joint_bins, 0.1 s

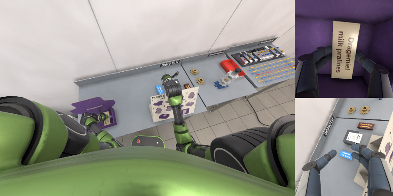R joints -17 -5 125 -4 -51 141, 576 -140 339, 63 -29 -72, -65 -70 -29, 36, tips 0 -27 145, 12 26 147, -12 26 147. L joints 56 -11 91 38 -97 50, 308 412 25, 16 6 -98, 36 -93 0, 51, tips 0 34 145, 12 -34 146, -12 -34 146. Torso joints 777. Base. Camera 94 5 962, 44 3 -90, 7 -100 0

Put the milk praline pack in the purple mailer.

128 128 128 128 128 128 72 128 128 128 128 128 128 128 128 128 128 128 128 128 128 128 73 128 129 129 128 128 128 128 127 128 128 128 128 128
